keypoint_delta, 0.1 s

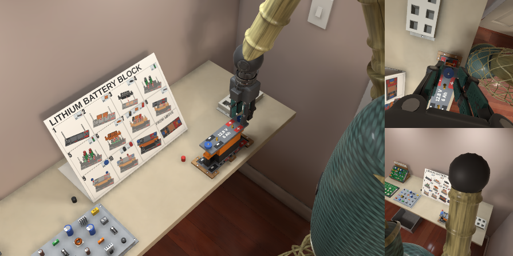R 157 979 937, 0 100 0, 69 0 -72, 33. Camera 1964, 0 75 67, 100 0 0

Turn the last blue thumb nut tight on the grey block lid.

R500500500487500479514500522
